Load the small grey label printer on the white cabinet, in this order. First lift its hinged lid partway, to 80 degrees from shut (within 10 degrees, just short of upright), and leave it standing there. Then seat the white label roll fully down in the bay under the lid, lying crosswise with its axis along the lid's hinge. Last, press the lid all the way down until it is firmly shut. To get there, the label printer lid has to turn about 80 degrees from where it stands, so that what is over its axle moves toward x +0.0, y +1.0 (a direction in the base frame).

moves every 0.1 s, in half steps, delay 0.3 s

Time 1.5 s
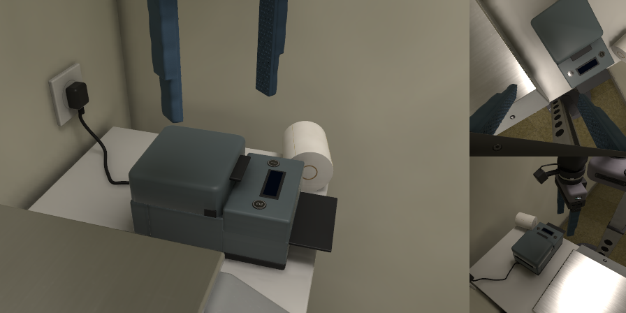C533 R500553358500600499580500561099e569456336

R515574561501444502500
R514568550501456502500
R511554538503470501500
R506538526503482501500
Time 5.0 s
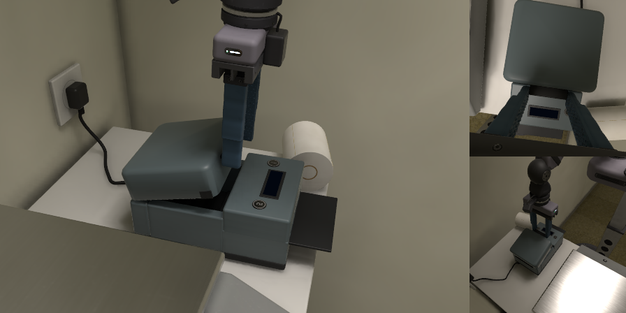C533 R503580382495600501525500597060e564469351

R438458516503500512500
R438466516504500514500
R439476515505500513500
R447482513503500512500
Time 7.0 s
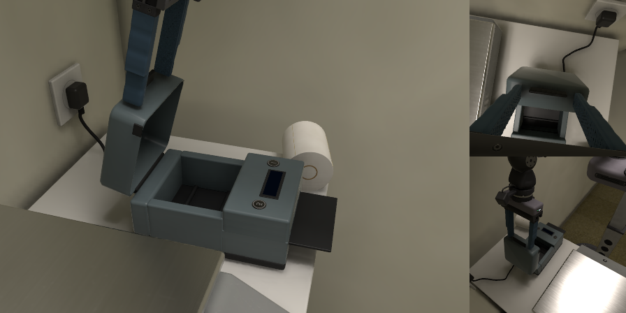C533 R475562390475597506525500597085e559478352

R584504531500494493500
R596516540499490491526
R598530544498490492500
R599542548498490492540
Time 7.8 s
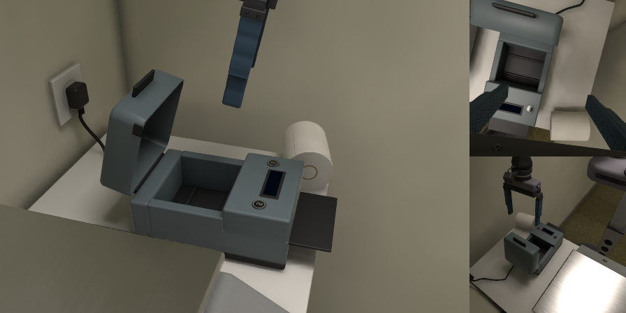C533 R507567403482598503515500599128e573463358

R575558539499492491500
R559550532500494493500
R539536523501496497500
R524524513501498497500
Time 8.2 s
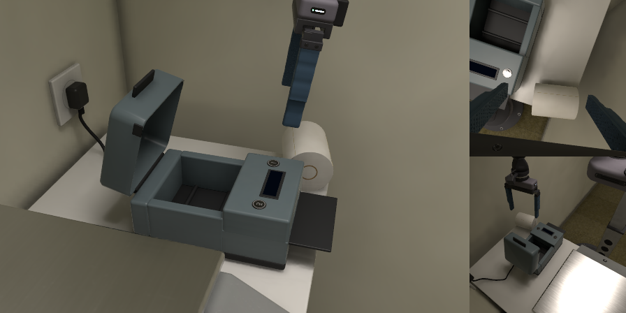C533 R526580413489599500507500600128e577466366

R510510506
hold
hold
hold
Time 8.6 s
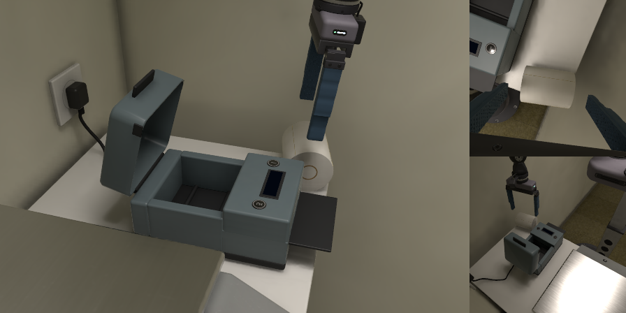C533 R534587417491600500504500600128e579470371

R500502500500500500495
R500516500
R500530500
R500538500500502500500
R500542500
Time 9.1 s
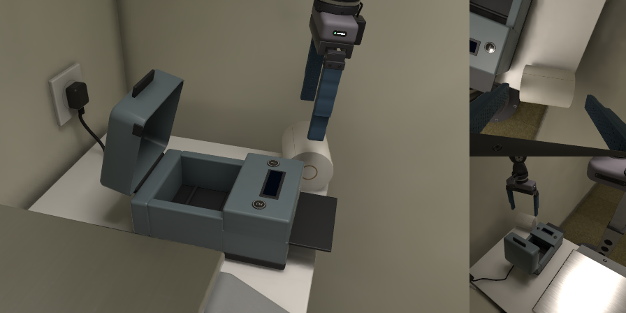C533 R534588418492600500504500600123e579470371

R500536500
R500526500
R500514500
R500506500
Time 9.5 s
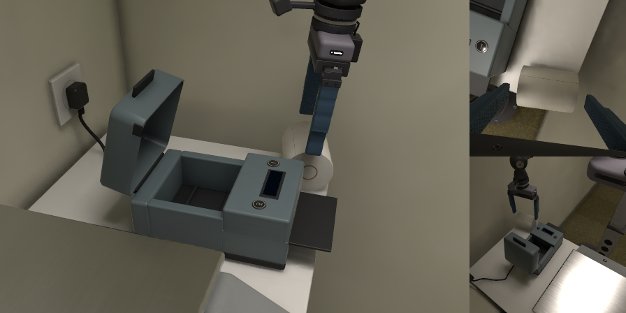C533 R534595418492600500505500600123e577475373

hold
hold
R500500500500500500476
hold
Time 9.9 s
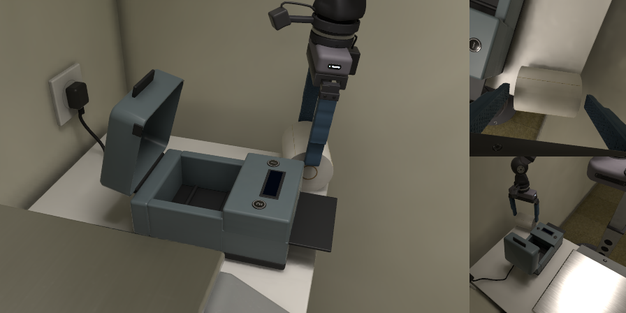C533 R534599418492600500505500600123e576477374

hold
hold
hold
R500500500500500500492
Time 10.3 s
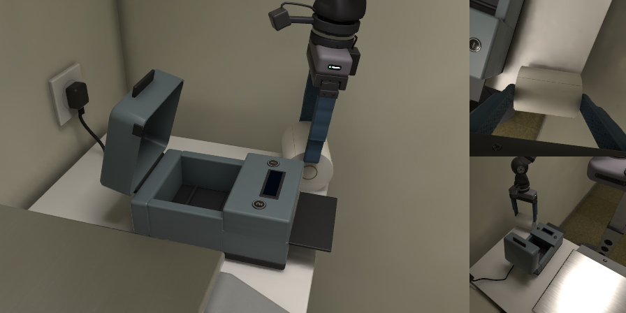C533 R534599417492600500505500600104e576477374

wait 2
R500486500
R499468498
R497440495501502502500
R496420486501506502500
R489400474500508500500
R478398459499508498500
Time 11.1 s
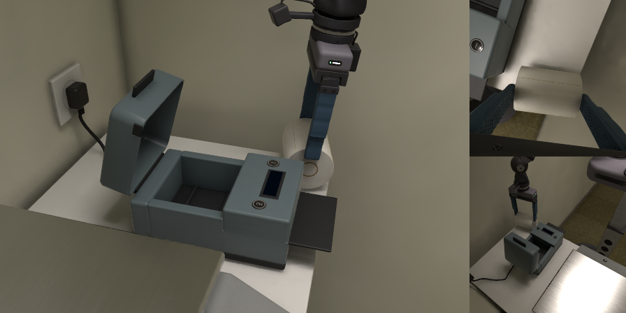C533 R534596417492600500505500600104e577475373

R461414446500510500500
R443440436500510500500
R426468430498510501500
R411490432498510501500
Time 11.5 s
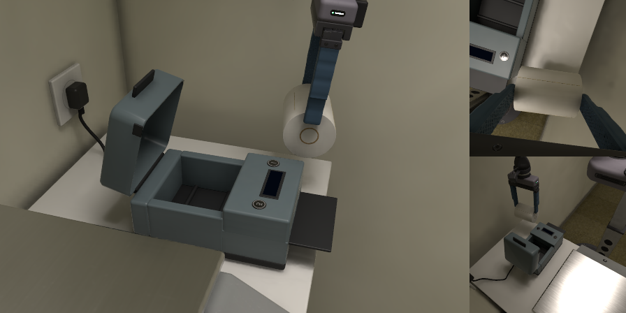C533 R532577412492600501510500599104e580462365

R402510437500510500500
R400520446501510502500
R408524455499508503500
R421520466499506503500
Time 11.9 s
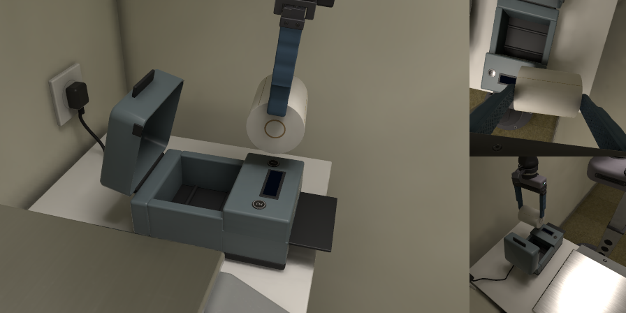C533 R516569397492600501518500598104e575460356

R444516477
R467510487
R484502496
hold
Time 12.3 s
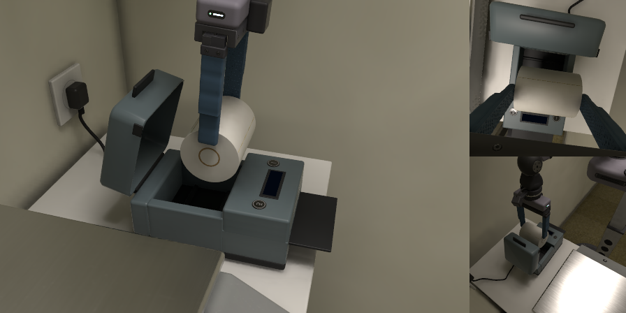C533 R496574387492600502525500597104e563471353

hold
R502496499
R502500499
R500512500
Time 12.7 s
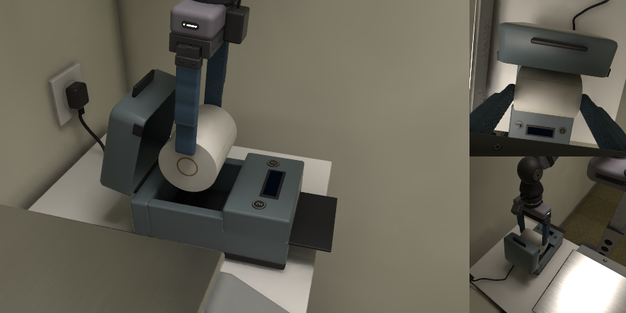C533 R491576385491600502525500597104e560475352

R502528499
R502544499
R501554502
R501554502
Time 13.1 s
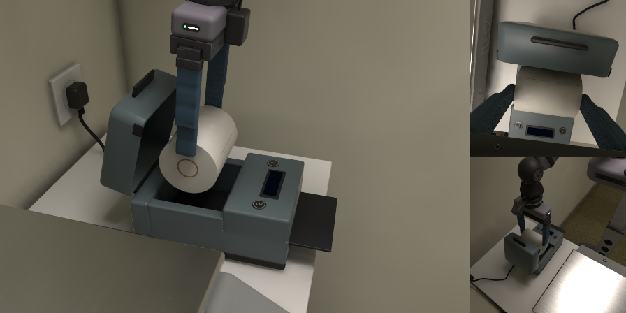C533 R491577385491600502525500597104e560476352

R500548500
R500536500
R502526499
R500514500
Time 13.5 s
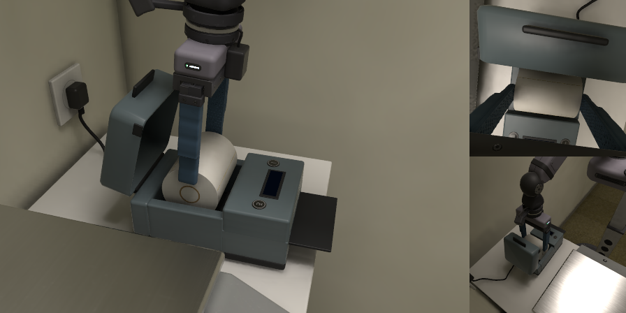C533 R492589386492600502525500597104e558482353

R500506500
R500502500
hold
hold
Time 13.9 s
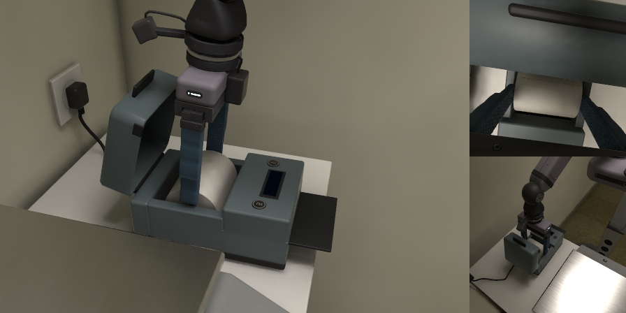C533 R492595386491600502525500597104e556486354

R500498500
hold
hold
hold
R500500500500500500511
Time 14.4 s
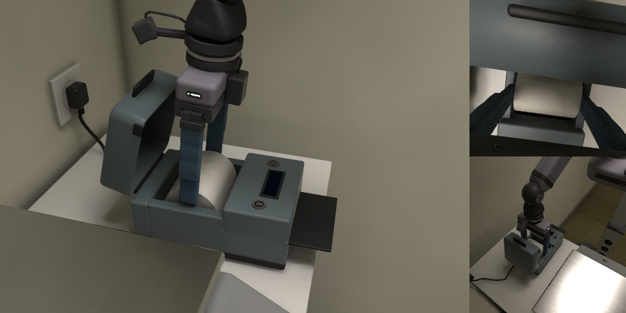C533 R491595386491600502525500597104e556486354

hold
hold
hold
R500496500
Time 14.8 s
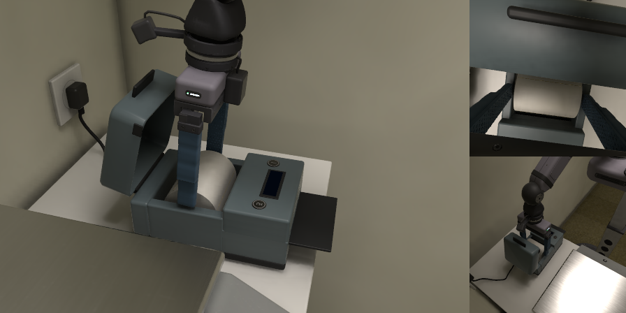C533 R491595386491600502525500597115e556486354

R502486499
R502466499
R498440501500500504500
R494420501502500508500
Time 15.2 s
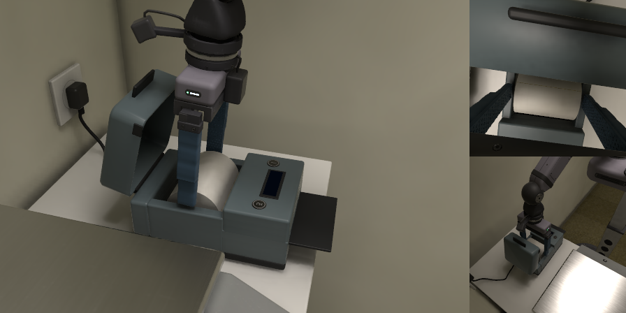C533 R491595386491600502525500597115e556486354

R489408502503500510500
R483404503503500512500
R475404505504500514500
R467418511503500512487
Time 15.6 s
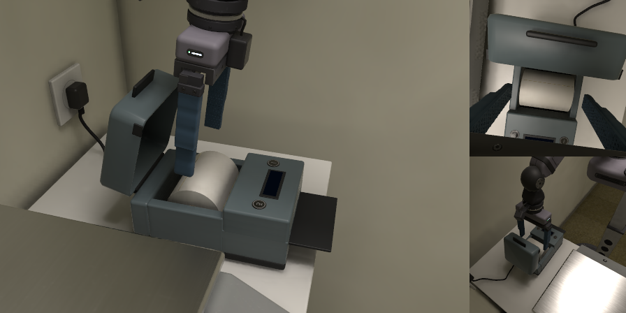C533 R491581386487599503525500597115e559477353

R452444513502500511500
R444474515501500506483
R449504512
R463518508501500502500
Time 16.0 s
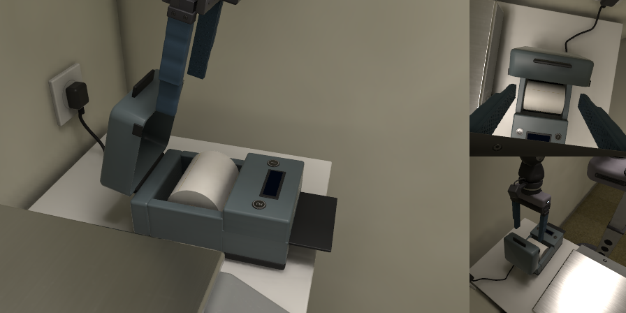C533 R484561387477597506525500597102e564467350

R481516504
R494508501
hold
hold
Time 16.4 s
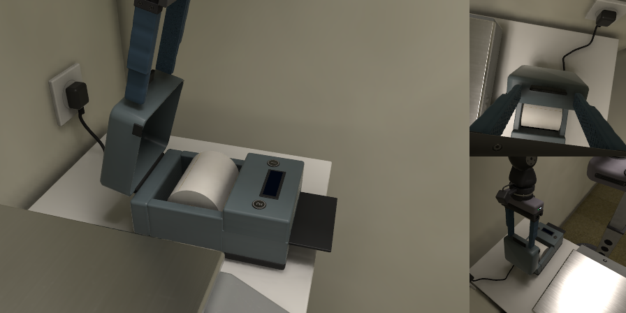C533 R475562390476597506525500597085e559477352

hold
hold
R500500500500500500470
hold
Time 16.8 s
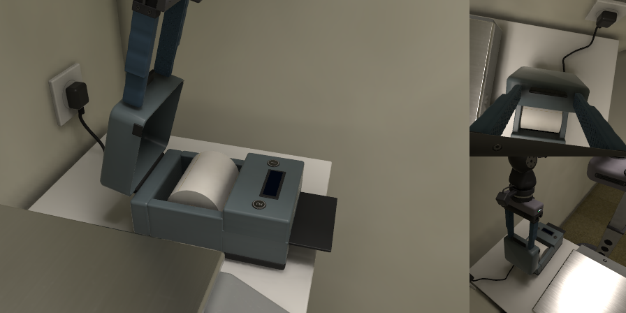C533 R474562390475597507525500597085e559478352

hold
hold
R504500500
R512502497499500498493
R525502495498500497504
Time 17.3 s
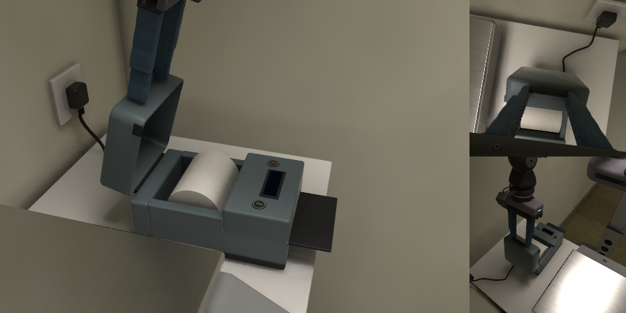C533 R474562390475597507525500597060e559478352

R540506490499500494500
R553512487497500490500
R561520485497500488500
R567530483497500488500
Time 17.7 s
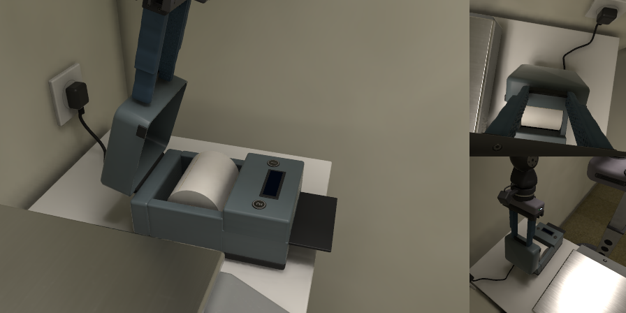C533 R477563389476597506525500597060e560475352

R567540483496500486500
R563548485496500486500
R555554486498500485500
R545556489496500486500
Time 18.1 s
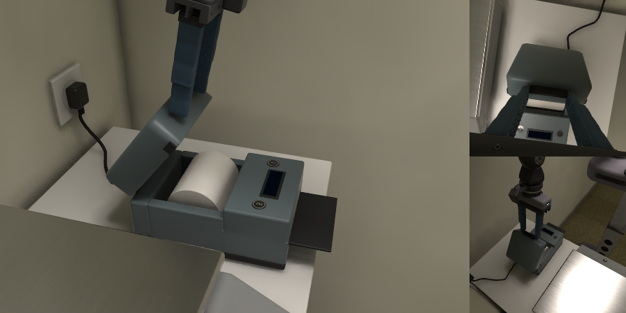C533 R489567386482598504525500597060e564467350

R537556492497498488500
R526550494499500491500
R519542496498500492500
R512534497499500494490
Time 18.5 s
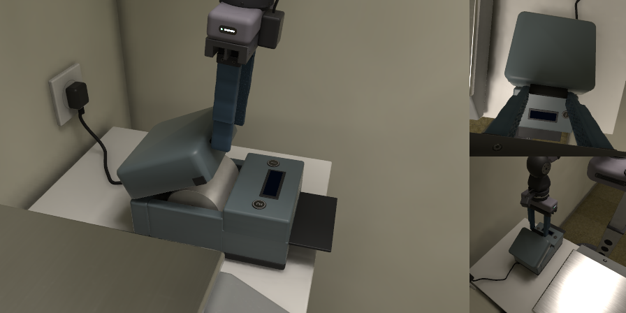C533 R502578383492600501525501597060e565467351

R508526498500500496500
R504522500500500496500
R504520500
R504520500
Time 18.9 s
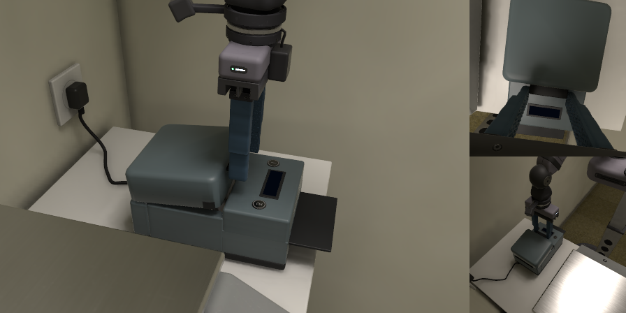C533 R507587381498600500525500597060e563471352

hold
R503514501
hold
hold
